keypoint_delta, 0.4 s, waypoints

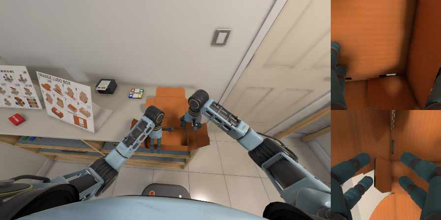R 140 561 325, 0 100 0, -100 0 6, 37, tips 18 -27 131, 19 26 131, -19 26 131, -19 -27 131. L -50 623 261, -1 99 -15, -5 -15 -99, 112, tips 18 66 131, 19 -66 131, -19 -66 131, -19 66 131. Base. Head 4 52. Camera 1447, 0 78 62, 100 0 0

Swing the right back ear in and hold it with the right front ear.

R503518503505501500496500500t500500500i500501500m500501500r500499500 L499507501499495494501503493t500499500i500501500m500499499r500497502 B501500500
